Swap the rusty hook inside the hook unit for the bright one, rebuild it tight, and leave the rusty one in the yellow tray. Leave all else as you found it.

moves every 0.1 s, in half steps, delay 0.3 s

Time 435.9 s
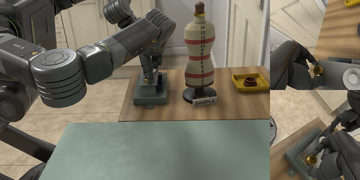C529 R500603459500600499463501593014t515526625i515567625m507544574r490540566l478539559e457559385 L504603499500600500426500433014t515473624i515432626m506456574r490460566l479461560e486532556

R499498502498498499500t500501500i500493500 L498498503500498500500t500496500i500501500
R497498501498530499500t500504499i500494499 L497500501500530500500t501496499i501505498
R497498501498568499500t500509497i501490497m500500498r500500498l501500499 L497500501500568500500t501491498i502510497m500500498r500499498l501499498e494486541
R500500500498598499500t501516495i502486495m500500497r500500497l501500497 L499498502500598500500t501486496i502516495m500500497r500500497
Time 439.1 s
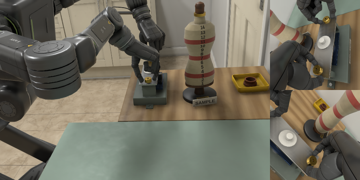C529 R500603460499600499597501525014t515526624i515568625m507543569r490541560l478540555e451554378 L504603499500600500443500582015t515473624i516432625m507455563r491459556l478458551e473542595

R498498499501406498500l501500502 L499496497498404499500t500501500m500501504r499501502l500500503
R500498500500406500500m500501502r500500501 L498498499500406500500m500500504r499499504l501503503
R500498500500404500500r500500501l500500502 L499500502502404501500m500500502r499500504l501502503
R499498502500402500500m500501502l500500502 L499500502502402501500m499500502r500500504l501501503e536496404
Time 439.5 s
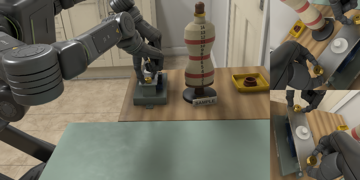C529 R500603460499600499565501576014t515526624i515568625m506543572r490540565l478540557e446553373 L504603499500600499406501535014t515473624i516432625m507456569r491460559l478459554e479543587

R496498502501398498500 L497498501502398501500i499500500m499500502r500501503l500500502e530484399
R496498502501390498500 L497498501502392501500r500500502l500500502e519450389
R497498501502384501500 L497498501502386501500m500500502r500500502e506420384
R499498502502388501500t500502500i500498500 L499496502503388499500t500498500i500501500m500500502e495416391
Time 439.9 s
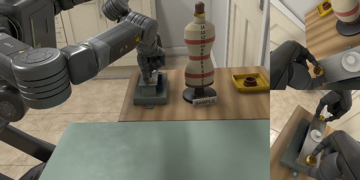C529 R500603460500600499508501600014t515526624i515568625m507544574r490540566l478539559e450557378 L504603499500600499404500473014t515474624i516432625m506457572r490460564l479461558e485543570

R499496502500414500500t500505500i500495500 L499496502501412498500t500496500i500504500
R498496503500448500500i500495500 L499496502500448500500t500496500
R496498502498478499500t500504500i500494500 L499498502500478500500t500496500i500504500
Rt500504500i500500499 Lt500501500i500505500
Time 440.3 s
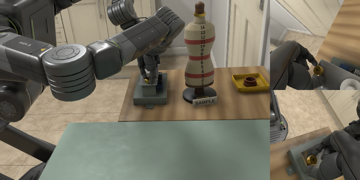C529 R500603460500600501443500582012t515528624i515566626m507544574r490540566l479539559e461559390 L504603498501600501443501418012t515472624i515433625m506457574r490460565l478461559e486530551

Rt500504499i501495499 L497498501500498500500
Rt501510497i502490497m500500498r500500498l500500498 Lt500497499i500503499
R499498502500500500500t501514495i502484495m500500497r500500497 Lt501491498i501507497m500500498r500499499l501500499
Rm500500497l501500497 Lt501486496i502512495m500500497r500500497l501500497
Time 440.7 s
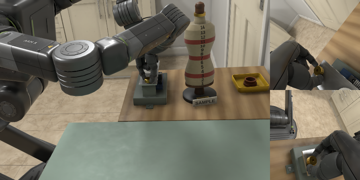C529 R500603460500600500435500576009t515530625i515565625m506544574r490540566l479539559e462559392 L504603499501600501451501413010t515472624i515436626m506457574r490460565l478461559e486531550

Rt501514496m500500497r500500497 Lt501485496i502513496
R499498502500504500500m500500497r500500497l501501498 L497498501500504500500m500500497r500500497
R499498502500510500500m500500497l500501498 L499498502500512500500m500500497r500500497l500500498e497492501
R500498500498532499500i502486496m500500497r500500497l500500498 L499498502500534500500t501487497m500500497l500500498
R498498499498568499500m500500497l500500498 L499498502500568500500i502514496m500500497r500500497l500499498
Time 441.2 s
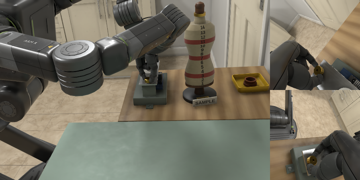C529 R500603460500600500435500576007t515531624i515563625m507544570r490540562l479539556e462559392 L504603499500600500451501413008t515469624i515437625m506456572r490460563l479461557e486531550

R500498500498600499500m500500497r500501497l500501498 L499498502500598500500e489482566
R499498502500614500500 L499498502500612500500m500500497r500499497l500499498
R499498502501612498500t502513496m500500497l500501498 L497498501500612500500
R499498502501606498500r499501498e463492465 L497498501500606500500m500500497l500499498e477500598
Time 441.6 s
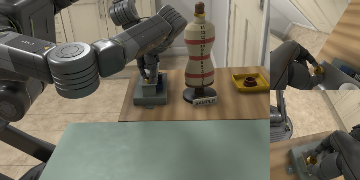C529 R500603460500600499459501591007t515532624i515564625m507544567r491540559l479540553e457559385 L504603499500600501428501430008t515469624i515437625m506456568r490460560l479460554e485528556

R500498500501602498500e461470464 L497498501498602499500
R498498499501598498500 L497498501498598499500i502514496m500499498r499499499l500499498
R498498499501596498500e487478490 L497498501499594502500
R497498501500592500500m500501499r500502499 L497500501500592500500e467510572
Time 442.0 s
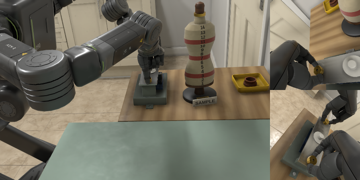C529 R500603460500600499528501596007t515531624i515563625m507544563r490541557l478541551e447556375 L504603499500600500400501494007t515469624i515437625m506456565r490459557l478459552e481527574

R500498500502592501500 L497500501500590500500t501488496m500499499r500498499
R500498500500590500500 L497498501500588500500e473486535
R500498500500582500500 L497500501499580502500
R498498499498574499500 L497498501499574502500
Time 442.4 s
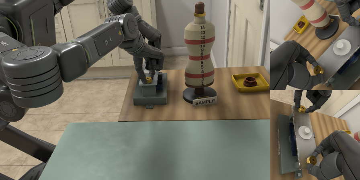C529 R500603460500600499578501562008t515531624i515563625m507545563r490543556l478541551e447553374 L504603499500600500415500553008t515468624i515436626m506455563r490459556l478458551e475529588

R498498499500570500500 L498498499499570502500e503534518
R499498502500572500500 L498498499500572500500e511574521
R500498500500576500500 L498498499500576500500e518606516
R500498500498580499500t501512496i502488496 L497498501500580500500t501490497i502512496e520614505
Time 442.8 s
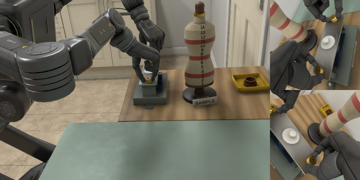C529 R500603460500600500599500515008t516531624i515563625m507545562r490543556l478541551e453553381 L504603499500600500452500588008t515468624i515436626m506454563r490457556l478458551e472529591

R498496499498566499500t501505499i501495499 L496498500500566500500t501496499i501505499
R497498501500544500500t501500500i500501500 L496498500498544499500t500501500i500499500
R496498500500514500500t501500500i500502500 L496498500500516500500i500499500
R497498498499492502500t501499500i500502500 L496498500500494500500t500502500i500498500
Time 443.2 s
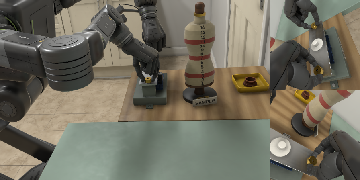C529 R500603460500600500594500467009t515530624i515562625m507545562r490543556l478541551e462554391 L505603499500600500498500600008t515469624i515436626m506454563r490457556l478458551e476547593

R498498499499464502500t501498500i500502500 L497498501500466500500t500502500i500498500
R498498499500440500500t500497500i499503500e464492452 L500498500501440498500t500503500i500498500e485460517
R498498499500424500500t500498500 L498498499500424500500t500502500
R498498499500420500500m500499503r500498502l500499502 L498496499500418500500
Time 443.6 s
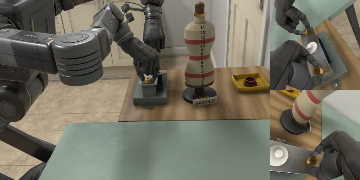C529 R500603460500600500592500460011t515528624i515565626m507545562r490543556l478541551e462554391 L504603499500600499507501600012t514471624i515434626m506454563r490457556l478458551e475548593

R498498499502420501500m500498507r500499504l500499503 L497498498500420500500i500499500m500500501e497488501
R497498501503418499500m499499508r500498507l501497504 L498498499500418500500m500501505r500501502l500501501e507520493
R498498499503412499500i500499500m499500507l501499505 L498498499500412500500i500500499m500502507r500502506l501502505
R497498501502404501500m500500505r500499503e461488464 L500498500498404499500m500503505r500501505l500502504
